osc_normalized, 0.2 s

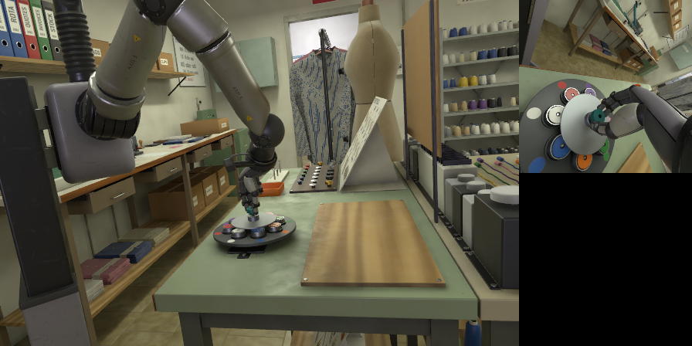R 312 -260 64, 0 1 -100, 15 99 1, 18, tips 12 23 105, 20 54 105, 5 52 104, -8 35 48. Base. Camera -76 -975 304, 49 85 -20, 85 -52 -11

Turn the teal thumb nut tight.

[-0.001, -0.004, 0.001, 0.007, 0.000, -0.424, 0.92, 0.004, -0.026, 0.007, 0.000, 0.012, 0.006, 0.000, 0.015, 0.006, 0.000, 0.000, 0.000, 0.000, 0.000, 0.000]
